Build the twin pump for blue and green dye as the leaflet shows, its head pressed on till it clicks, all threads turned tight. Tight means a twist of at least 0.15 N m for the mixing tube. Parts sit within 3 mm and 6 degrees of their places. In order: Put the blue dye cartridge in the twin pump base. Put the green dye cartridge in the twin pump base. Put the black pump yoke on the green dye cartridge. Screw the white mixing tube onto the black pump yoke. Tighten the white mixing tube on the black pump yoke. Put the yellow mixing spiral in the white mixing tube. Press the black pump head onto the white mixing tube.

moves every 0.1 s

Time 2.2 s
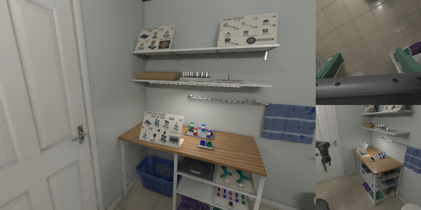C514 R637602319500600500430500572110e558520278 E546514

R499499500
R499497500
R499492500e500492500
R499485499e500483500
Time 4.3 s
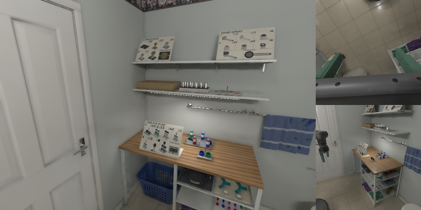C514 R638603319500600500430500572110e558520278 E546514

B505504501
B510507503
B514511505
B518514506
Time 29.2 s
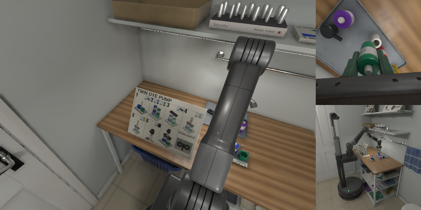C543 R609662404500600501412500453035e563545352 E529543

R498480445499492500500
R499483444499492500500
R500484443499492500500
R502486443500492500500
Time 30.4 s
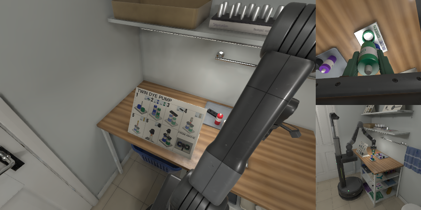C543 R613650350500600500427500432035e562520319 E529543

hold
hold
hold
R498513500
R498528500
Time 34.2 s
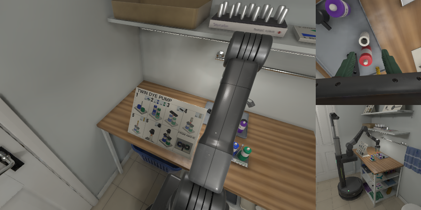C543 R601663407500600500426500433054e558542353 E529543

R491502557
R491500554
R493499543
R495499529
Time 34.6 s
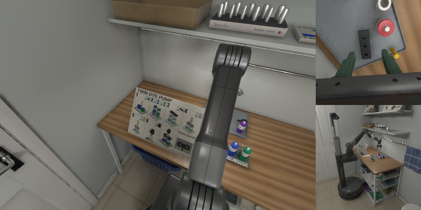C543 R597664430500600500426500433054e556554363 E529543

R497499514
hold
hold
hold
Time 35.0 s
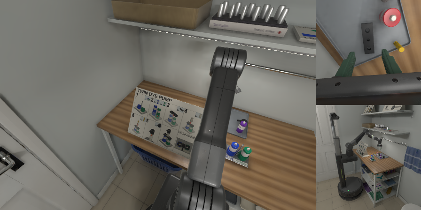C543 R596664433500600500426500433054e555557365 E529543

R501511499
R501524499
R500535499
R500538499
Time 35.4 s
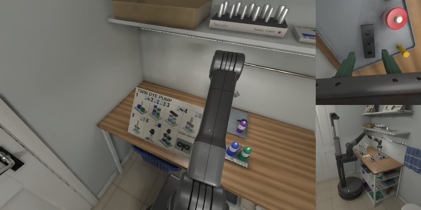C543 R597673434500600500426500433054e556562368 E529543

R500539499
R500536499
R500528499
R500518499
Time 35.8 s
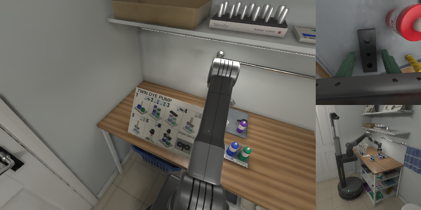C543 R597688433500600500426500433054e558571372 E529543

R500509499
hold
hold
R500499499500500500464
hold
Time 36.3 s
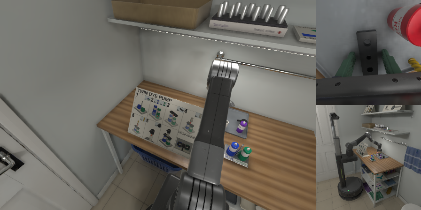C543 R597691433500600500426500433054e558573373 E529543

hold
hold
hold
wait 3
R501486498500499500500
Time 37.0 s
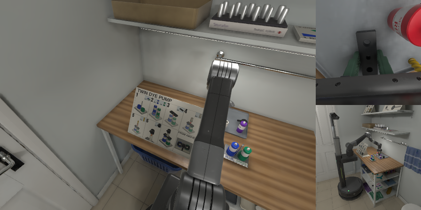C543 R597691433500600500426500433033e558573373 E529543

R503473495500498500500
R510461488500497500500
R516456480500495500500
R517456470500494500500
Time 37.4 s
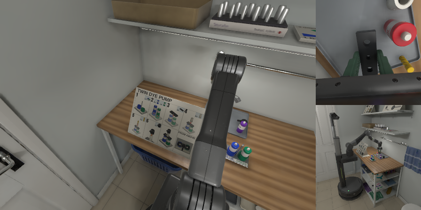C543 R601676429500600500429500429033e559562367 E529543

R513463461500494500500
R508472453500494500500
R502479447499493500500
R498485444499493500500
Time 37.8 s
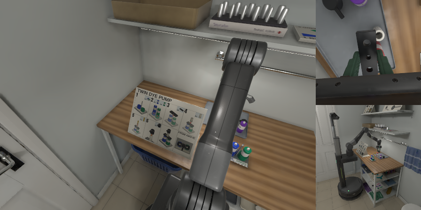C543 R605664413500600501436501424033e560545354 E529543

R496488444499494500500
R497491443500494501500
R498493443500494500500
R499494443499494500500
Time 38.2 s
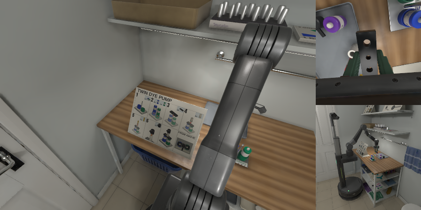C543 R604659385500600501444501417033e560532340 E529543

R500495443499494500500
R502496444500494500500
R503497447500494500500
R503498457499496500500
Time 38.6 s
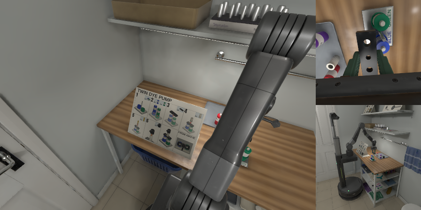C543 R605658362500600501452501412033e561525328 E529543

R502499470499497500500
R500499485
hold
R499499499
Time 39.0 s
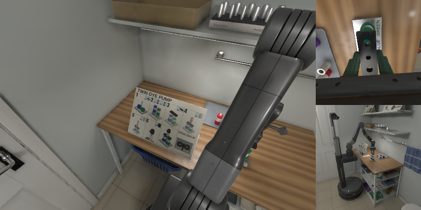C543 R606658354500600500455500411033e562523325 E529543

hold
R499500500
R499503500
R499505499
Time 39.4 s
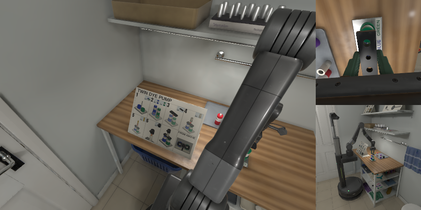C543 R606659354500600500455500411033e562523325 E529543

R499507499
R499507499
R499507499
R500506499
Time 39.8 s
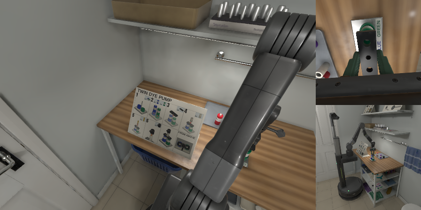C543 R606662354500600500455500411033e564525327 E529543

R500504499
R499501500
hold
hold
hold
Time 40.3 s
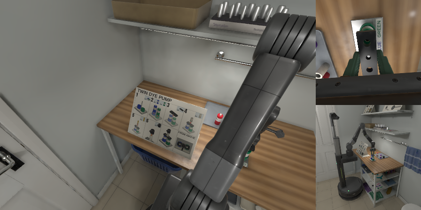C543 R606663354500600500455500411033e564526328 E529543

R499501499
R499504499
R499505499
R499505499
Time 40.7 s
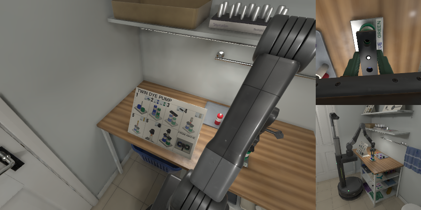C543 R606665354500600500455500411033e565527329 E529543

R499505499
R499505499
R499505499
R499504499
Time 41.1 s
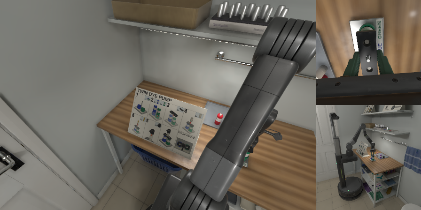C543 R606667354500600500455500411033e566528330 E529543

R499503499
hold
hold
R499500499500500500515
hold
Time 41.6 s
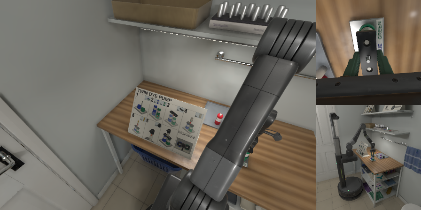C543 R606668354500600500455500411033e566528331 E529543

hold
hold
hold
hold
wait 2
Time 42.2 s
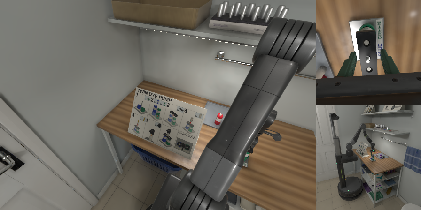C543 R606668353500600500455500411048e567529331 E529543

R500487500
R500475502500499500506
R499471515500497500500
R499477532500496500500
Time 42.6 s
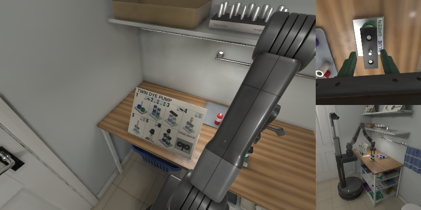C543 R606660356500600500456500410048e563525327 E529543

R499490546500496500500
R499503553500495500500
R499509555500495500500
R499510555500495500500
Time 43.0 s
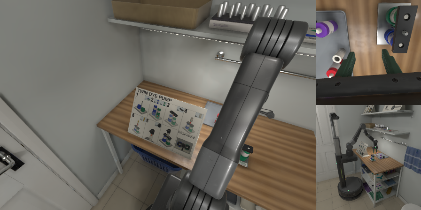C543 R606659378500600499463499407054e561530337 E529543

R499509554501495500500
R499508551501496500500
R499506540501497500500
R500504528501497500500
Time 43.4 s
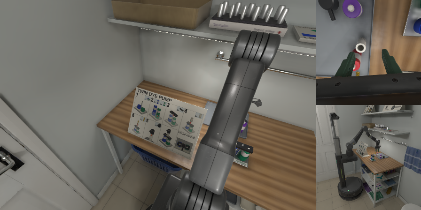C543 R605663399500600499469499405054e561540349 E529543

R500502514
hold
hold
hold
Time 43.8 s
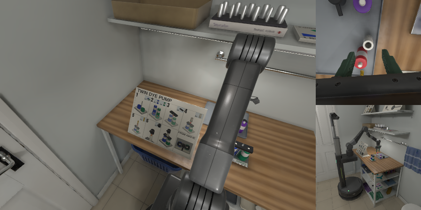C543 R605664403500600500470500405054e561542351 E529543

R500513499
R500528500
R500539500
R499541500
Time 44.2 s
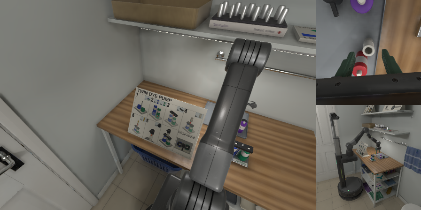C543 R605674404500600500470500405054e563548355 E529543

R499533499
R499522499
R500511499
R500503499
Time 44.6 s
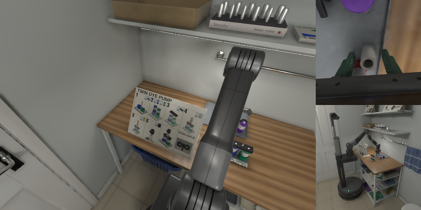C543 R605685403500600500470500405054e565555360 E529543

hold
R499499499500500500460
R499499499500500500460
R500499499500500500460
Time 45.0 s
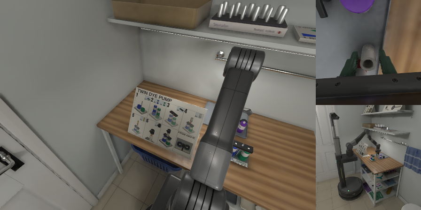C543 R605685403500600500470500405031e565555360 E529543

R500499499500500500470
hold
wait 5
R500487496500497500500
R500474491500492500500
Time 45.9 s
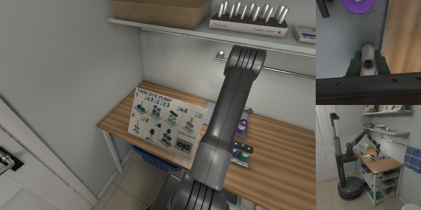C543 R605682402500600500473500404026e565553358 E529543

R499464477500484500500
R499461464500477500500
R500461455500474500500
R500465452500473500500
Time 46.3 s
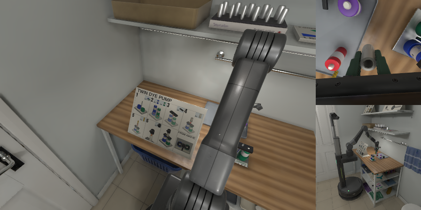C543 R605666387500600501507501400026e563538346 E529543

R500468450499473500500
R500471448499473500500
R500475447500474500500
R499481448500475500500
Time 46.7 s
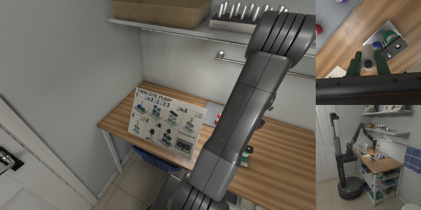C543 R606654365500600501545501411026e560525330 E529543

R499488457499480500500
R499495469499486500500
R500499483499492500500
hold
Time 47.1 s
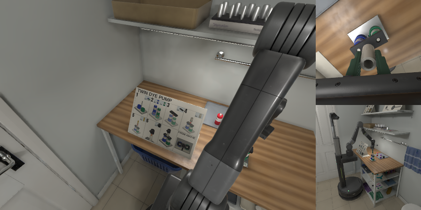C543 R606652354500600500561500421026e559520321 E529543

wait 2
R499499500
hold
R499500499
R498503499
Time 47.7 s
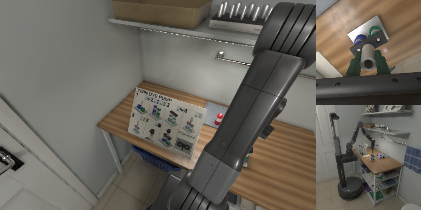C543 R606652354500600500561500421026e559520321 E529543

R498505500
R499506500
R499506499
R499506499
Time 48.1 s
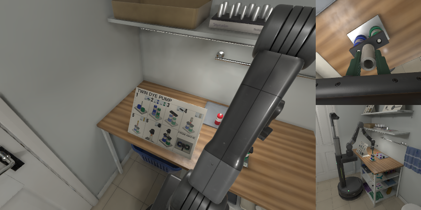C543 R606655354500600500561500421026e560522323 E529543

R499506499
R499506499
R499504499
hold
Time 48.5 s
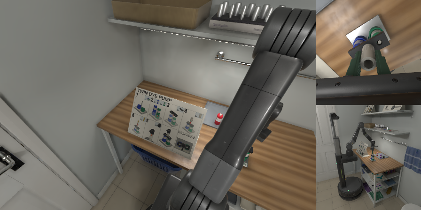C543 R606657354500600500561500421026e561523325 E529543

R499500500
hold
hold
R499500500500523499500
R499500500500546499500
